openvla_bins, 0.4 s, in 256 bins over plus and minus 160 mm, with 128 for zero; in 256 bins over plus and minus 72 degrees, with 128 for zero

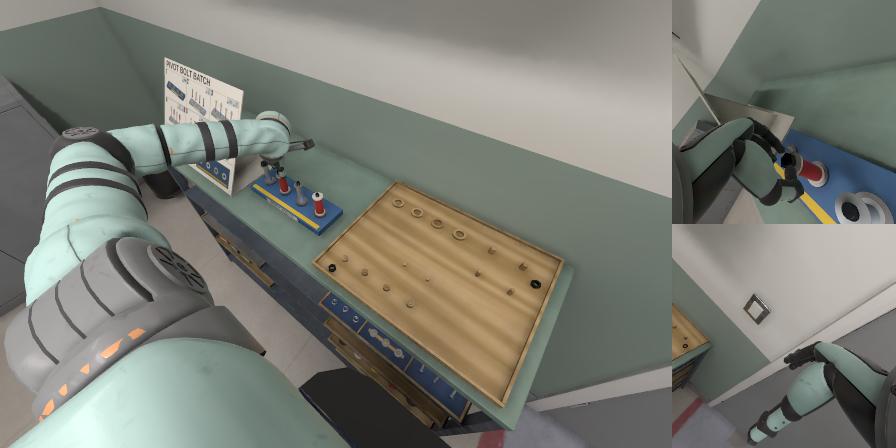R 509 46 18, 6 63 77, 64 -62 45, 81, tips 13 -10 103, 18 89 104, 3 90 105. L -156 -141 754, 6 63 77, 47 67 -58, 12, tips 14 -22 90, 14 -57 92, 6 -36 62. Base. Head 40 47. Camera 580, -6 -63 -77

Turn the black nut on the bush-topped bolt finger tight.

128 128 128 128 128 128 255 128 128 128 128 128 128 128 128 128 128 128 128 128 128 128 16 128 124 128 129 132 128 128 128 128 128 128 128 128 128
